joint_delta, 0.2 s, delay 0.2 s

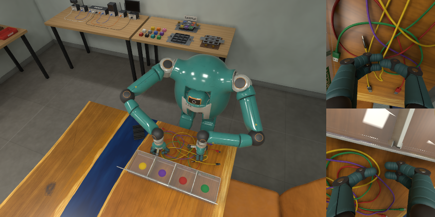R joints 81 50 -88 100 -103 67 -36, 436 -145 764, 0 1 -100, 29 -96 -1, 15, tips 0 -17 130, 12 16 131, -12 16 131. L joints 58 42 -61 113 59 -94 88, 373 108 778, 1 0 -100, -98 -21 -1, 0, tips 0 7 129, 12 -3 130, -12 -3 130. Torso joints 469. Base. Camera 1056 182 2017, -60 -28 -75, -37 93 -4

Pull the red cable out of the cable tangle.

R497497498496497497500501t500499500i500500500m500500500 Lt500494496i500505497m500505497 B500500500
